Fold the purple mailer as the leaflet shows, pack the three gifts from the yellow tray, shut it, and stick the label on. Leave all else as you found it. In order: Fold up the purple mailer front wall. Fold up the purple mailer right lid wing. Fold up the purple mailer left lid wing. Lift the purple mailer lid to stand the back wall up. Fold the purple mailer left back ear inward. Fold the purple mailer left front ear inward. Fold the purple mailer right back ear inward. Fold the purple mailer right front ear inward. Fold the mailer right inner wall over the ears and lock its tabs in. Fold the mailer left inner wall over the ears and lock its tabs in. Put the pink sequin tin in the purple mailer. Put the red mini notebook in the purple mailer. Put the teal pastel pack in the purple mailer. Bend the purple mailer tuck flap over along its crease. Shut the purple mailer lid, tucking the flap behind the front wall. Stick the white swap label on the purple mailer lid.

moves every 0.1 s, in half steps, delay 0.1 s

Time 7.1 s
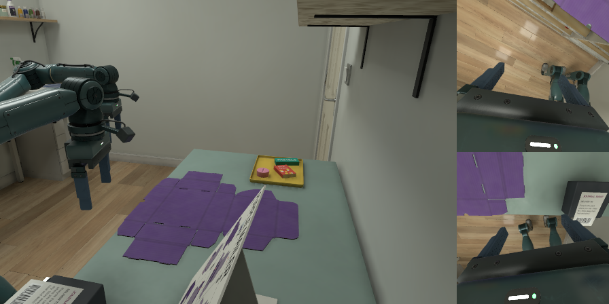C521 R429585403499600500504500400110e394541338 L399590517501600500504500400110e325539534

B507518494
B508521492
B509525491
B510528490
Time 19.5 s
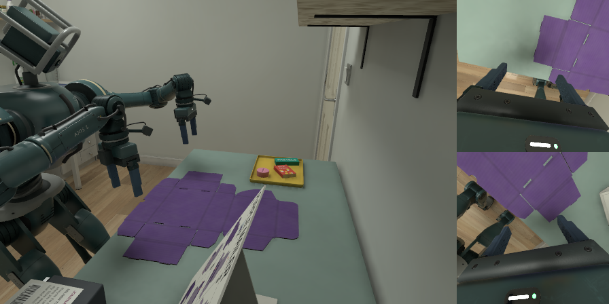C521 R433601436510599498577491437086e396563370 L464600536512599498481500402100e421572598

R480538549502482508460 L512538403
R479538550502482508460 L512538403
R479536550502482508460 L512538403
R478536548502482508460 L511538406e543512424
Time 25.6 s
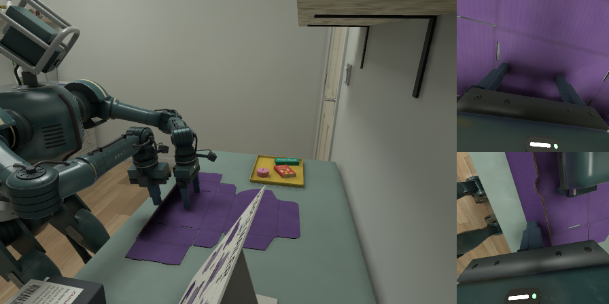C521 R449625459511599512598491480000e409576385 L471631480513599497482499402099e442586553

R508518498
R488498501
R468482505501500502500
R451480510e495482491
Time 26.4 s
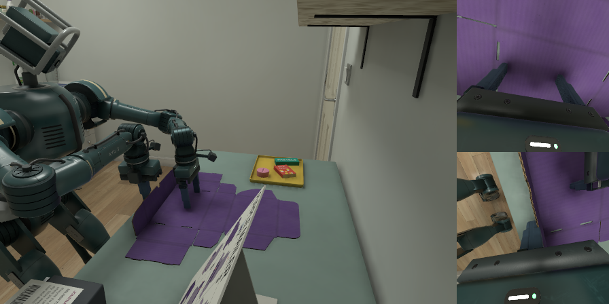C521 R439621461510599512598493480000e408573383 L471631480513599497482499402099e442586553

hold
hold
hold
R502504501
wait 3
R507462496 L515492500499502498460
R514424490500502500500 L538456494494500493460
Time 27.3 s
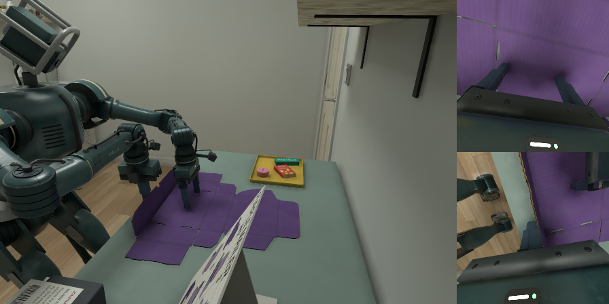C521 R439619461509599513598493480000e408572383 L472631480513599497481499402095e442586553

R530428479501514496500 L575446485484498486460
R542458472504528493500 L597462477478498481460
R555484466506534492500 L611484475475496478460
R557494467506536492500 L615490472473496476460
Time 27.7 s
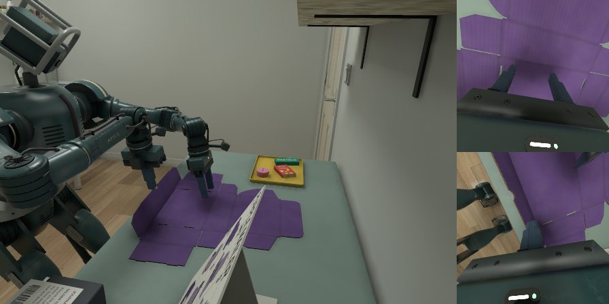C521 R448608456515598513593490464000e407568382 L491623476525595484483488402059e443583551

R557500467506536492500 L613492475473496476460e501500483
R557504465506536492500 L615492474475496476460e503498472
R556510464506536490500 L617492474477496477460e504496455
R554512464506536490500 L607492474481496483500e502494441
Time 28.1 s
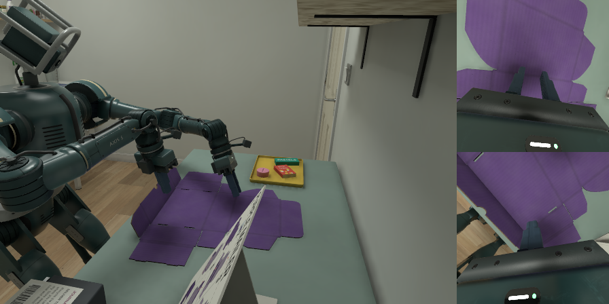C521 R460609449524596512579487441000e405569380 L515621471540586468482473405023e444583545

R554514464506536490500 L568494483487498489500e501494458
R554516464506536492500 L527498492
R553518467506534492500
R553516467506536490500
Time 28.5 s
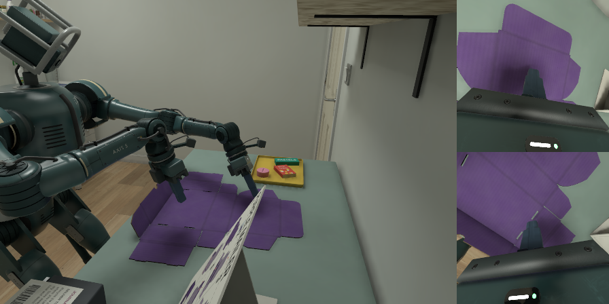C521 R471612442532594509561487422000e405571380 L523620469544582464482469407000e444582539

R554516464506536490500
R554516464506536490500e506502507
R555516466506536490500
R555514466506536490500
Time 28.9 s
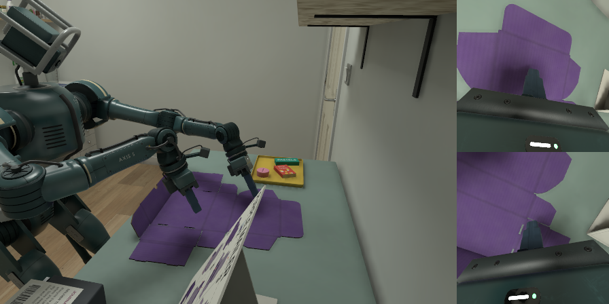C521 R483615434540591503537487408000e406572381 L523620469544582464482469407000e444582539

R554516464506534492500
R554516464506534492500
R553516467506536490500
R553516467504536491500
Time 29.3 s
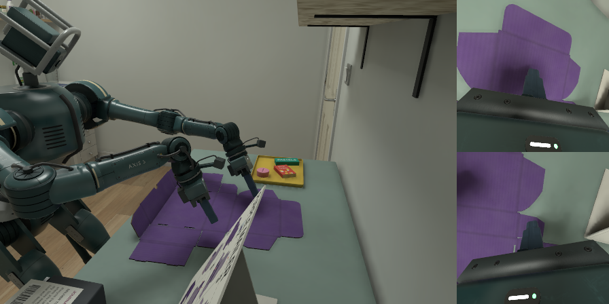C521 R495619427545589496511490401000e409575385 L523620469544582464482469407000e444582539

R553516467504536491500
R554516464506534492500
R560516461506530492500
R562516460502522493500
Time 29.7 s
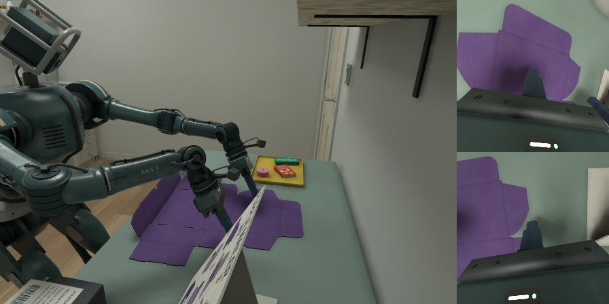C521 R507622420548587488486494401000e413576392 L523620469544582464482469407000e444582539

R541512474501512496500
hold
hold
R500500500
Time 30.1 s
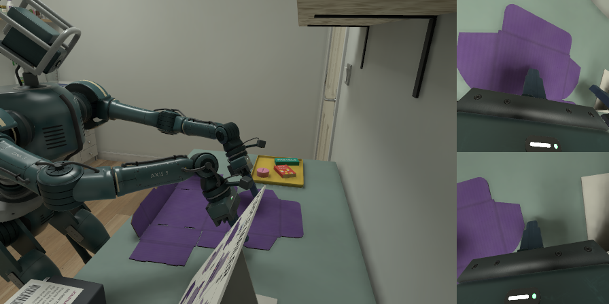C521 R512623416549586486481495402000e415577396 L523620469544582464482469407000e444582539

hold
R504500501 L502500499
R519496503500496500500 L511494503500496500500
R535494505500492500500 L520488505500492500500
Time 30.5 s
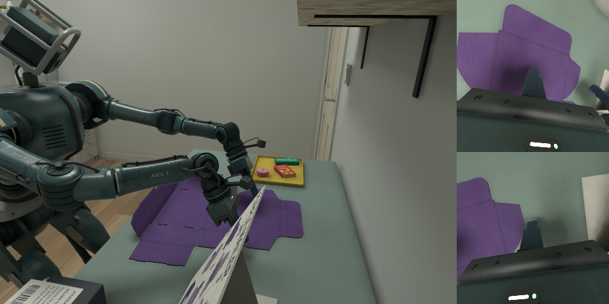C521 R514623416549586486482495402000e416577398 L524620469545582464483469407000e444581539

R528496505 L516490504
hold
hold
hold
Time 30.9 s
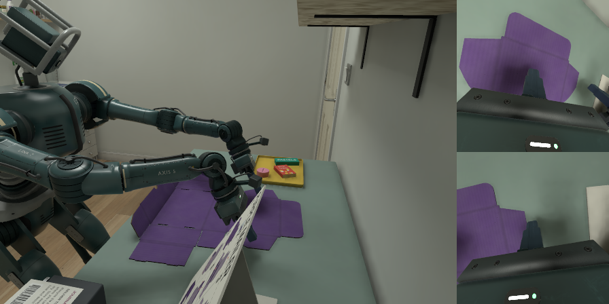C521 R517623417549586488484495401000e418576402 L526618470545582465485469406000e444580537

L501502502
hold
R498500501 L501502502
R498498501
hold
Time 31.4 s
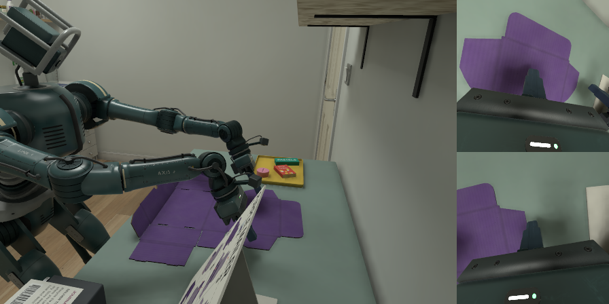C521 R517623417549586488484495401000e418576402 L526619470545582466485469406000e444580537

hold
hold
R499534498e501508502 L500522500
R499564498 L500542500
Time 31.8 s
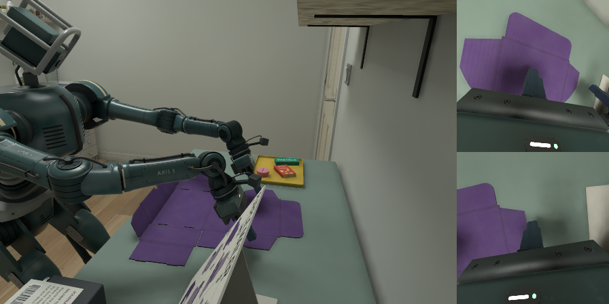C521 R517624417550586487484495401000e418576402 L526620470546582466485469406000e444581537

R500562500 L501546498
R501536502 L501534498
R498514501 L500526500
L500524500
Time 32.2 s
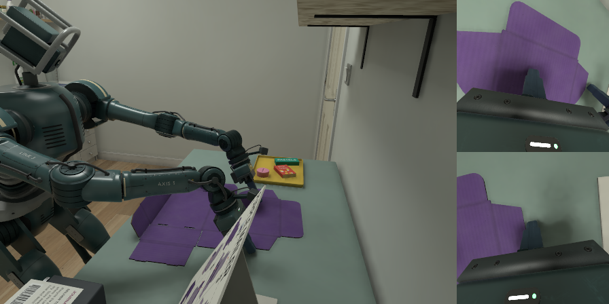C521 R517632417550586487484495401000e417580403 L526628470546582466485469406000e443584536

L500524500
L499522498
hold
L500518500
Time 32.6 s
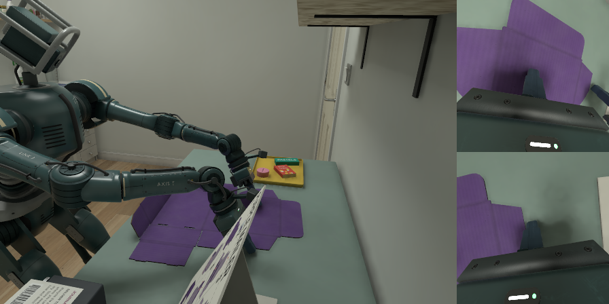C521 R517632417551585487484495401000e417580403 L526630470546581465485469406000e442586536

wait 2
R498508501
R499504502
R500502508
R502502514
R504502515
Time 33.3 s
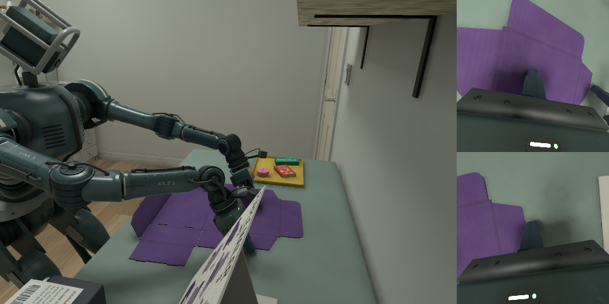C521 R517632418550586487484495401000e418580404 L526630470546582465485469406000e442586536

R504502513
R505502511
hold
hold
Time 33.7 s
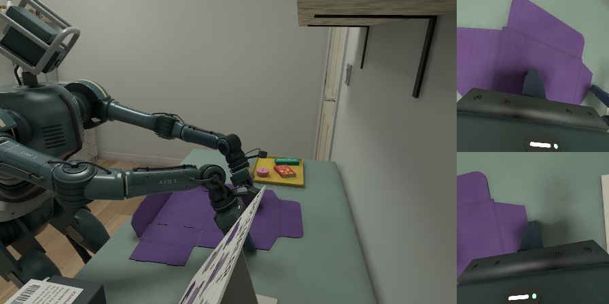C521 R517632419549586486484494402000e418580405 L526630470546582465485469406000e443586536

R503490512 L499526498
R504476513 L499532498
R505470517506498500500 L500534500
R506474523510498499500
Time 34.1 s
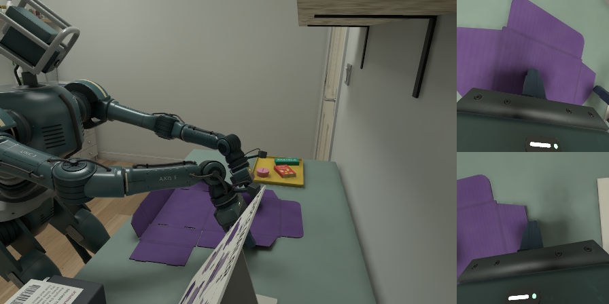C521 R517628420549586487484494402000e418578405 L526630470547581465485468406000e442586536

R508476527518498497500
R507478533526498495500
R509486539534498495500
R510496545538498494500
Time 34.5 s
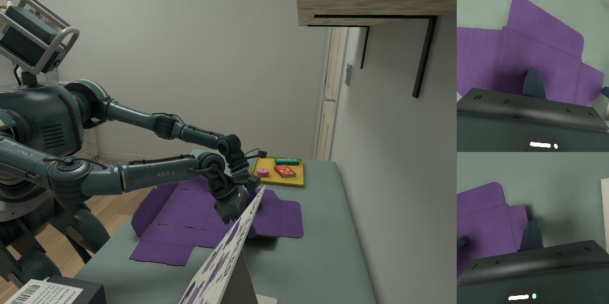C521 R517622423552586499483510402000e417577402 L526630470547581465485468406000e442586536

R511504553538496496500
R513512561536496496500
R515512560528498496500 L500534500
R515518562518500497500
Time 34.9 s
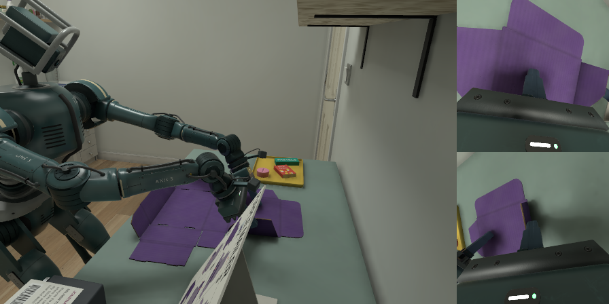C521 R519622434555581521485533407000e417581403 L526630470547581465485468406000e442586536

R516526564504500499500e513502538
R514530558494500502500
R512530542492500502500
R508534527
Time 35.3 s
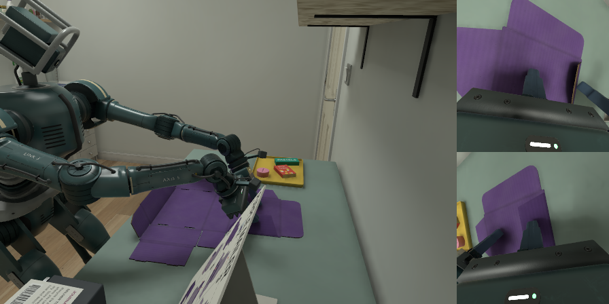C521 R521627446554581520485533407000e420582412 L526630470547581465485468406000e442586536

R507538517496500501500
R506536513 L501528502505500503500
R506532513 L504502515513500503500
L508474535521500500500
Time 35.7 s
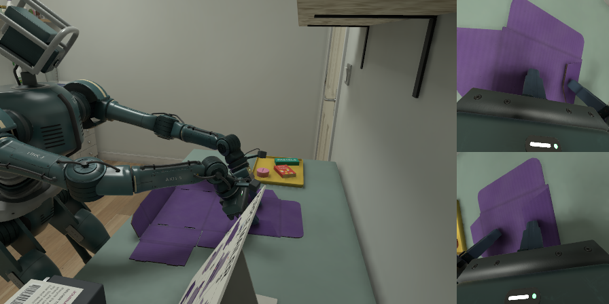C521 R521629447555581518485531406000e420582414 L526629471547582468484472405000e443585536

L512472567525498499500
L516484589524500497500e508478545
L521502598524500497500e505484548
L522506600524500497500
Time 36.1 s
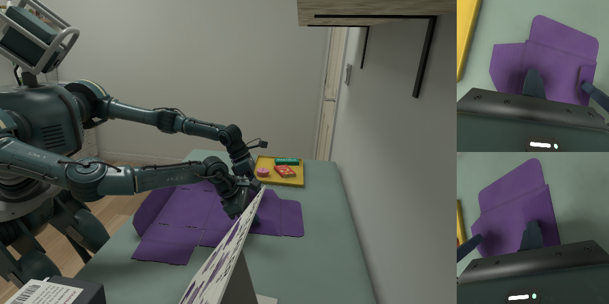C521 R522629448556581518485531406000e420583415 L529625488549586483485489402000e444581544

L520506600526500497500
L518506593524500497500
L514506558514500498500
L508506521
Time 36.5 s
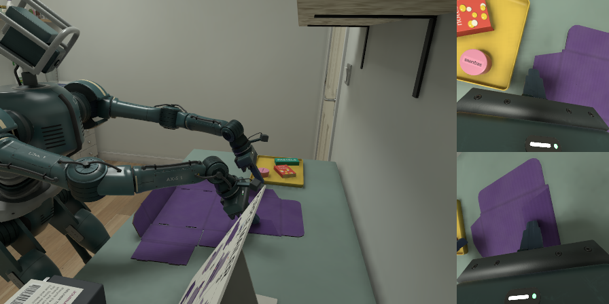C521 R522629448556581518485531406000e420582415 L532626506551586496484505401000e443580552

hold
hold
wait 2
L506506498
L506508498
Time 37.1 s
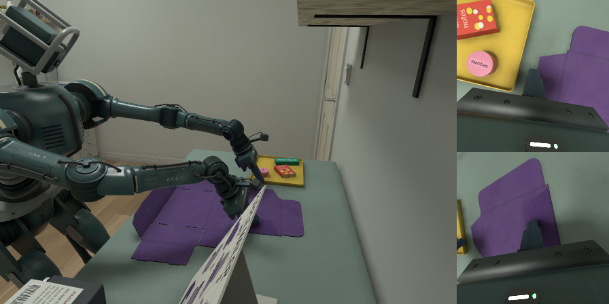C521 R522629448556581518485531406000e420582415 L532626506551586496485505401000e443580552

hold
hold
hold
L504518505
L503530512501498502500
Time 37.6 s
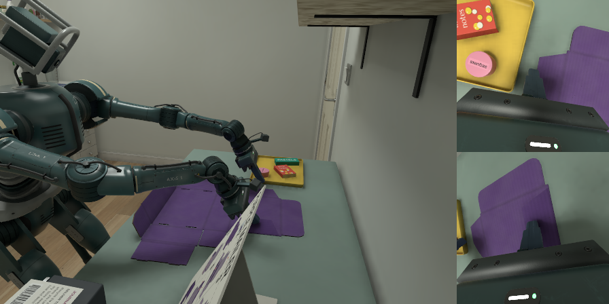C521 R522629448556581518485531406000e420582415 L532626506551586496485505401000e443581552

L503534510
L503528503
hold
L504512501
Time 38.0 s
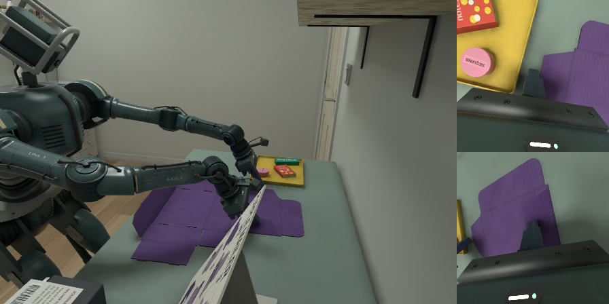C521 R522629448556581518485531406000e420582415 L532631507551586497485505401000e443583552

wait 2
L503510495
L501508489
L501506481500500500500
L500506479
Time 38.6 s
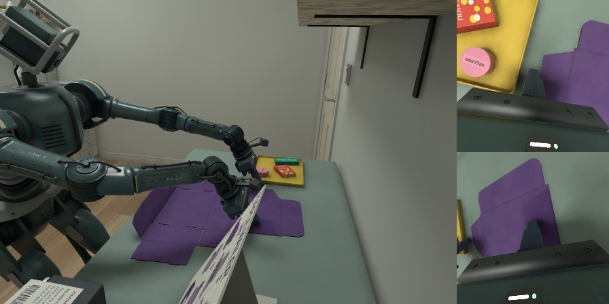C521 R522629448556581518485531406000e420583415 L532631506551586497486505401000e443583551

L502506485
hold
hold
L503494487
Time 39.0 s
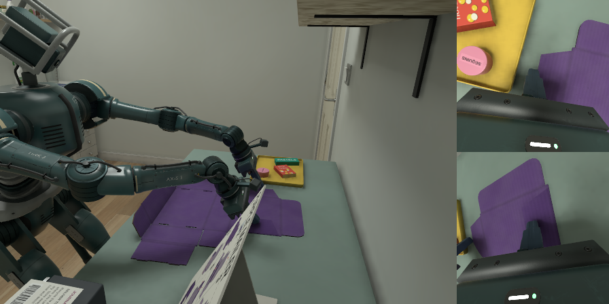C521 R522629448556581518485531406000e420582415 L532631505551586498486506401000e443582550

L503482487
L501474481494502502500
L500472477490502503500
L500474469482502503500e502486506
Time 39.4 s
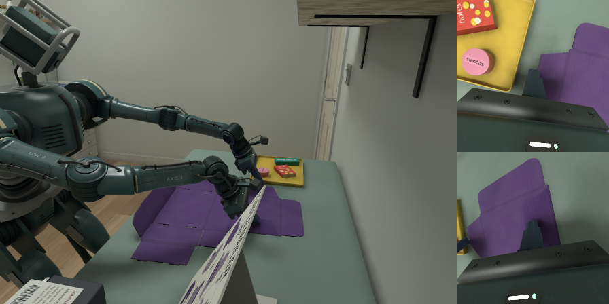C521 R522629448556581518485531406000e420582415 L532627505551586497486505401000e444581550

L499478465474502503500
L498486457466502505500
L497496453462502506500
L494504441460502505500
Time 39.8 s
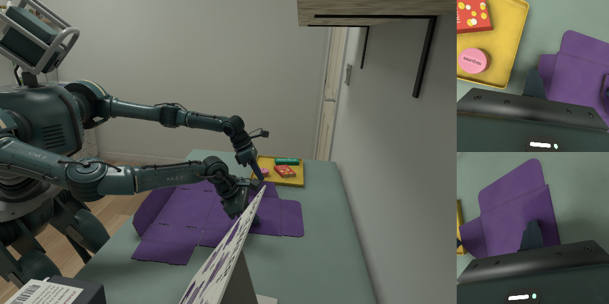C521 R522629448556581518485531406000e420583415 L531621501549586483487488402000e443580554

L492516434462502506500
L495514437471502506500
L495516439480502503500
L495526443490500501500
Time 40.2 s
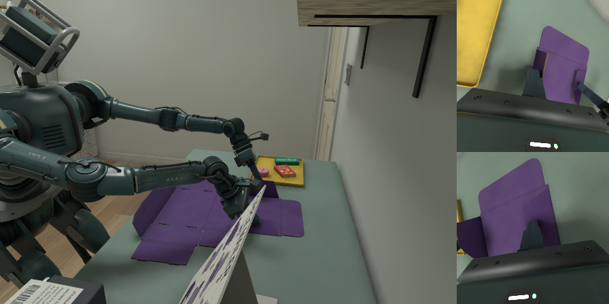C521 R522629448556581518485531406000e420583415 L529622489546581463486465407000e443585550

L496530457494500502500
L497532468494500502500
R499528504 L499534473494500502500
R499518504 L500526485
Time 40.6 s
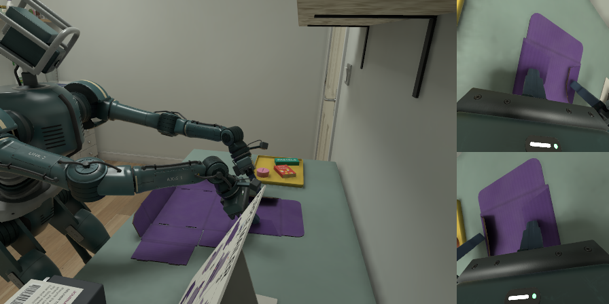C521 R522629448556581518485531406000e420583414 L528627480546579459487460409000e442588546

R499506504
R500504506
hold
hold
